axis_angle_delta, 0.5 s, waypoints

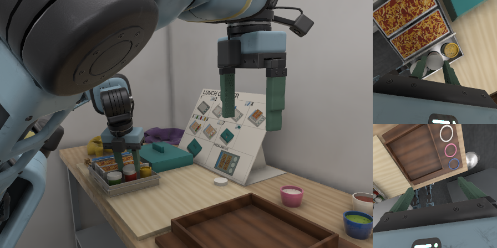R 481 -307 295, 0 0 -100, 0 -100 0, 110. L 384 165 81, 15 22 -96, 83 -56 0, 41. Base. Camera 214 -699 380, 38 90 -20, 92 -39 -3

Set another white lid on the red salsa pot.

left position: 0.3 0.5 -0.2; rotation: -0.85 0.52 0.00 6.4; gripper: 3.9
base: 0.0 0.0 0.0
